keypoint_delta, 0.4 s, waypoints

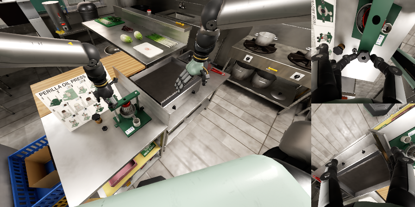R 184 394 440, 0 100 0, -97 0 -24, 126, tips 0 -75 145, 23 74 147, 0 74 147, -23 74 147. L -256 502 402, -1 100 -1, 83 0 -56, 31, tips 0 27 145, 23 -87 141, 0 -22 147, -23 -79 145. Base. Camera 726, 0 78 63, 100 0 0

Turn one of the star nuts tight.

R500500500 L499498500511500492490500507t500507500i500491495m500492500r500487492 B500500500
